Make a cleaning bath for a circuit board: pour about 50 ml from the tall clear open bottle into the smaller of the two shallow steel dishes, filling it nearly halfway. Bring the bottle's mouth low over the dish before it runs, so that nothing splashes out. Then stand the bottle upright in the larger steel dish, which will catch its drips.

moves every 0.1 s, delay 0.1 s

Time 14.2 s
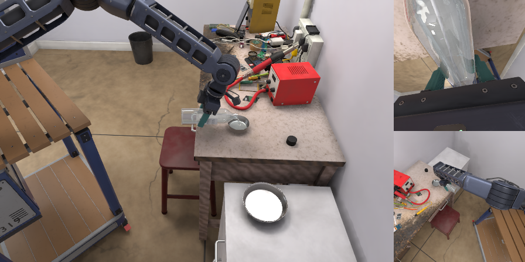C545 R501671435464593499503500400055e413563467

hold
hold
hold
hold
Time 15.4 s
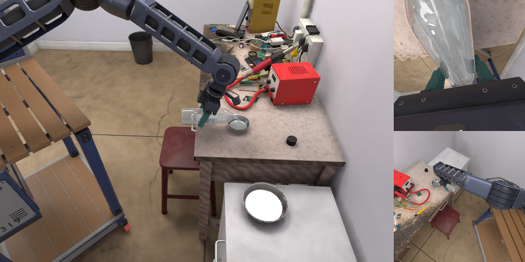C545 R501671435464593499503500400055e413563467

hold
hold
hold
hold
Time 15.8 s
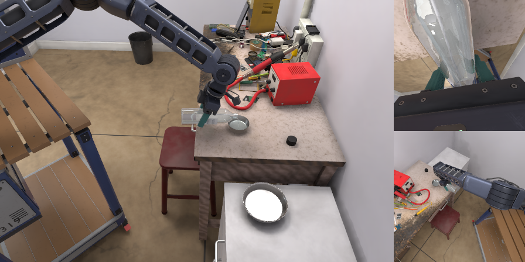C545 R501671435464593499503500400055e413563467

hold
hold
hold
hold
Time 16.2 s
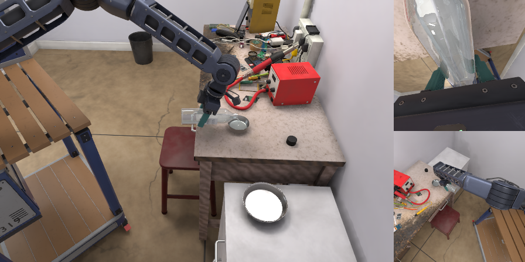C545 R501671435464593499503500400055e413563467

hold
hold
R500499500500500501500
hold
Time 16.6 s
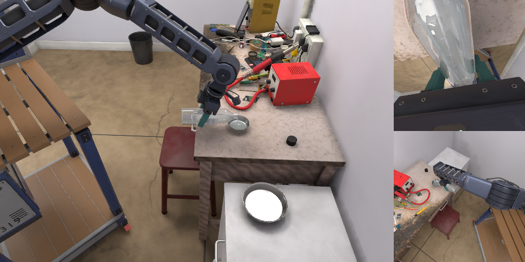C545 R501671435464593499503500400055e413563467

hold
hold
R500501500500500497500
R501503500500500493500
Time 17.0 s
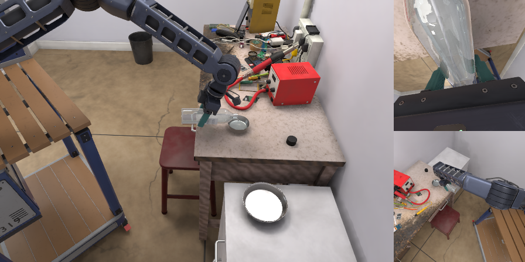C545 R501671435464593499503500400055e413563467

R501505500500500489500
R502504500500500486500
R503496500500500483500
R505486500501500480500
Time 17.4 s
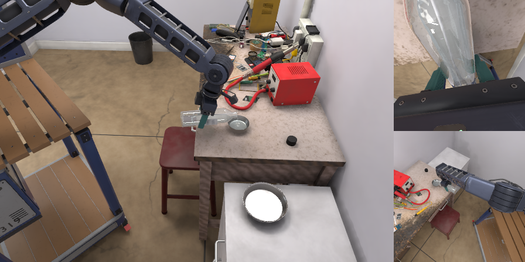C545 R502672435480598499503500400055e408558471

R506479499501500479500
R508477496501500479500
R512477490500499479500
R518479483500499478500
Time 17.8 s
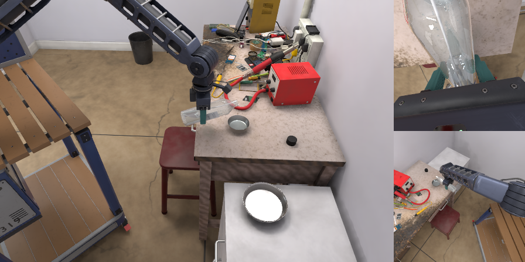C545 R505665434508600501503500400055e398545473

R526483473501499478500
R532487464501499478500
R538489456501498479500
R540491453501498479500
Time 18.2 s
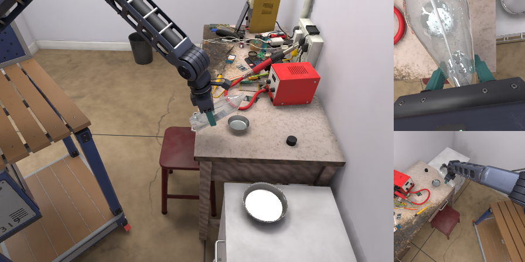C545 R516659422536593502505500400055e399536464

R542492451502497478500
R542493451502497478500e525485437
R540494451502498479500e525496446
R539495453502498479500e525511464
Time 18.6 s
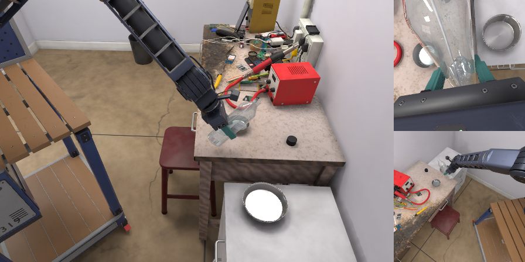C545 R532657403560580506509501400055e408532443

R539500453502498479500e528528480
R541507453502498478500e532543490
R540515453502498479500e536555492
R538521454502498479500e537562489
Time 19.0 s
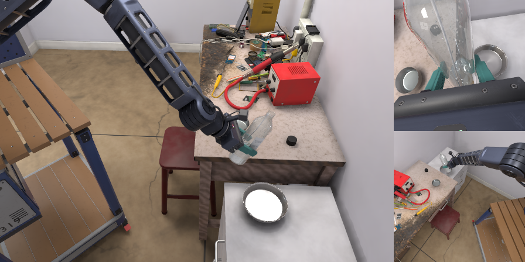C545 R546659386578562509511501401055e420545437

R535526458502497479500e537566485
R533530461503498478500e535568480
R527533468502498482500e529563479
R519536476502499487500e523555480
